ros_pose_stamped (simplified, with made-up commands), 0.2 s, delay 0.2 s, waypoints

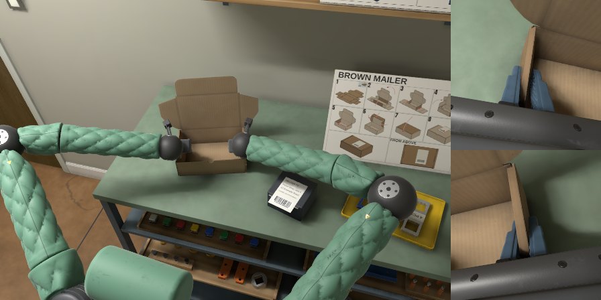R 833 2 969, 65 22 -73, 32 -95 0, 10. L 760 235 984, 68 21 -70, 31 -95 1, 15. Base. Camera -196 -347 2100, 64 26 -73, 31 -95 -7
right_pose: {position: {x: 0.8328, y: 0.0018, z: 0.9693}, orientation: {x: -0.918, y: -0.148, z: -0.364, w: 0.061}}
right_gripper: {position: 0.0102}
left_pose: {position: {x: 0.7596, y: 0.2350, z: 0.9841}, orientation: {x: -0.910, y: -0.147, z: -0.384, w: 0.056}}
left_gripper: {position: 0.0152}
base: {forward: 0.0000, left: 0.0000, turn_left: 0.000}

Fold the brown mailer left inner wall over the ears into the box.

right_pose: {position: {x: 0.8343, y: 0.0029, z: 0.9614}, orientation: {x: -0.913, y: -0.143, z: -0.377, w: 0.067}}
right_gripper: {position: 0.0090}
left_pose: {position: {x: 0.7603, y: 0.2394, z: 0.9661}, orientation: {x: -0.912, y: -0.147, z: -0.380, w: 0.058}}
left_gripper: {position: 0.0087}
base: {forward: -0.0006, left: 0.0003, turn_left: 0.001}
